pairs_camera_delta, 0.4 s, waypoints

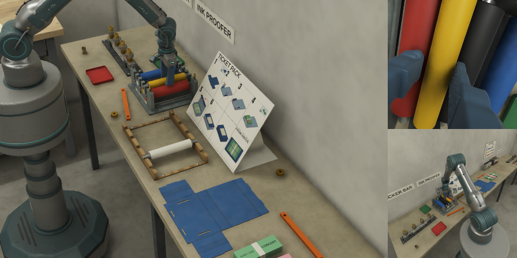R -123 -225 2288, -7 70 71, -44 -66 61, 35. Base. Camera 1324, -1 -79 -61

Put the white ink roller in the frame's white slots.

position x=+0 y=-10 z=-45 rotation rx=-0.4 ry=-0.1 rz=+0.1 grip=+1 | base forward=+0 left=+0 turn_left=+0.0
